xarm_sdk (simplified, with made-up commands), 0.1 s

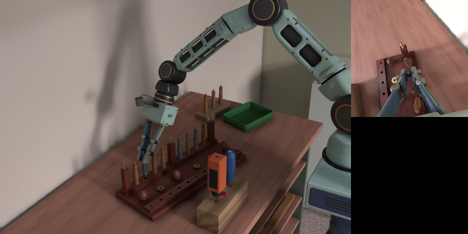R 618 153 119, 12 48 -87, 97 -24 0, 13. Base. Camera -139 1143 938, 47 -74 -48, -85 -52 -4
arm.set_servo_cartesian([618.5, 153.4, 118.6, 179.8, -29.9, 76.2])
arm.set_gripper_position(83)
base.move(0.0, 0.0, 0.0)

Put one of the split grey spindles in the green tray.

arm.set_servo_cartesian([618.5, 153.4, 130.6, 179.8, -29.8, 76.2])
arm.set_gripper_position(43)
base.move(-0.1, -0.1, 0.0)
